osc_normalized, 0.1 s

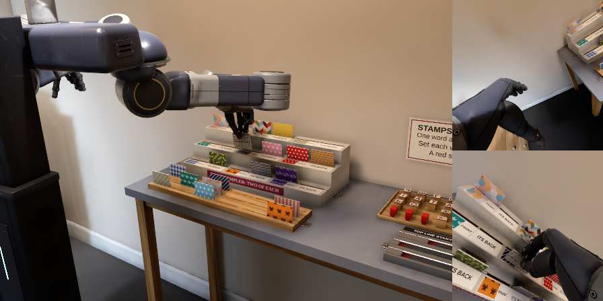R 595 -172 160, 13 -12 -98, 98 -15 15, 0, tips 15 38 124, 23 53 126, 6 52 125, -10 41 61, -21 40 55. L 372 350 320, 0 0 -100, -100 0 0, 96, tips 15 12 123, 21 -106 124, 4 -106 125, -13 -107 122, -28 -104 102. Base. Camera -626 -808 589, 82 47 -33, 48 -88 -5

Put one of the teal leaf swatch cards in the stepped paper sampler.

[0.084, 0.118, 0.012, -0.017, -0.007, 0.001, 1.00, 0.000, 0.000, 0.000, 0.000, 0.000, 0.000, 0.000, 0.000, 0.000, 0.000, 0.000, 0.000, 0.000, 0.000, 0.000, 0.000, 0.002, -0.001, 0.000, 0.000, 0.000, -1.00, 0.000, 0.000, 0.000, 0.000, 0.000, 0.000, 0.000, 0.000, 0.000, 0.000, 0.000, 0.000, 0.000, 0.000, 0.000, 0.000, 0.000, 0.000]
